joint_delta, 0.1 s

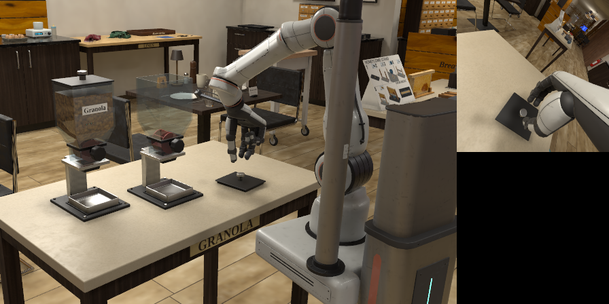R joints -13 3 119 -58 70 84, 535 -1 956, -3 6 -100, 35 -93 -7, 40, tips 21 35 177, 33 97 178, 9 97 178, -14 57 94, -30 56 85. Torso joints 473. Camera -812 937 1506, 79 -53 -31, -55 -84 3

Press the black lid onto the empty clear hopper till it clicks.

R481524525452494588501t500499500i500500500m500500500r500500500l500500500
